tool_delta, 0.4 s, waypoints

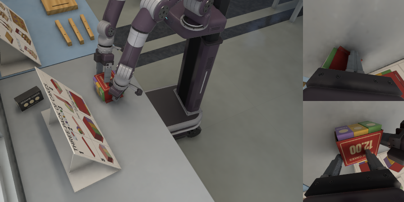R -167 961 912, -9 92 -38, 54 -28 -80, 71. L -104 1018 827, -21 97 14, -51 1 -86, 0. Base. Camera 1888, 5 78 63, 100 -6 0

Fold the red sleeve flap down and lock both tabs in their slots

R501499504501500500499 L499499500500500500500 B500500500
